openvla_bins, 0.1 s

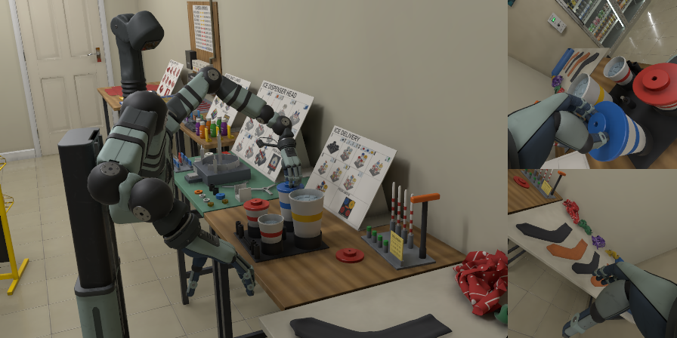R -59 204 965, 5 95 31, 99 -9 11, 81, tips 13 -10 103, 18 89 104, 3 90 105, -11 90 102. L 121 46 1908, 5 95 30, -28 -27 92, 30, tips 13 -19 104, 18 -62 106, 3 -62 105, -10 -56 102. Base. Camera 813, -5 -95 -31

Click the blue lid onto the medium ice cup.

128 128 128 128 128 128 255 128 128 128 128 128 128 128 128 128 128 128 128 128 130 129 128 128 128 47 128 128 128 128 128 128 128 128 128 128 128 128 128 128 128
